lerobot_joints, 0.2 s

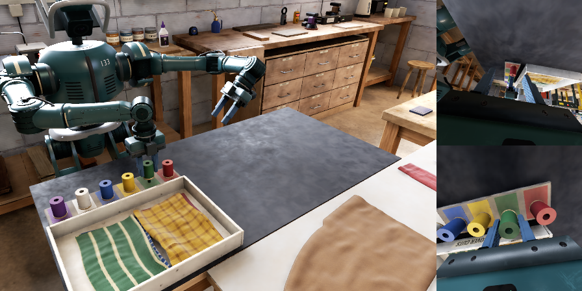R joints 90 4 -88 70 -91 92 -115, 502 31 69, 0 -1 -100, 0 100 -1, 36. L joints 88 64 -75 77 126 -95 -77, 479 325 170, -7 -64 -76, 100 -10 0, 58. Torso joints 293. Base. Camera 1314 -293 651, -70 51 -50, 58 81 2
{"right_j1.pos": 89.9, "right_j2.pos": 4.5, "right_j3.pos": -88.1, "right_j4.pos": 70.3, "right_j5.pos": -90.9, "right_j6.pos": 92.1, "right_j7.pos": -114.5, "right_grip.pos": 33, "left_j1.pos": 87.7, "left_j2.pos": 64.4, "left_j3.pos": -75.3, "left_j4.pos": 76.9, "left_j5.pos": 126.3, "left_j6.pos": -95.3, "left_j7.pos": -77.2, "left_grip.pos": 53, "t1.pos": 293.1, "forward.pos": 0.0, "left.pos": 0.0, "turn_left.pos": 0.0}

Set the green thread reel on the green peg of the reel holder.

{"right_j1.pos": 89.3, "right_j2.pos": 4.5, "right_j3.pos": -88.4, "right_j4.pos": 70.3, "right_j5.pos": -91.3, "right_j6.pos": 91.5, "right_j7.pos": -114.5, "right_grip.pos": 27, "left_j1.pos": 87.7, "left_j2.pos": 64.4, "left_j3.pos": -75.3, "left_j4.pos": 76.9, "left_j5.pos": 126.3, "left_j6.pos": -95.3, "left_j7.pos": -77.2, "left_grip.pos": 53, "t1.pos": 293.1, "forward.pos": 0.1, "left.pos": -0.1, "turn_left.pos": 0.0}
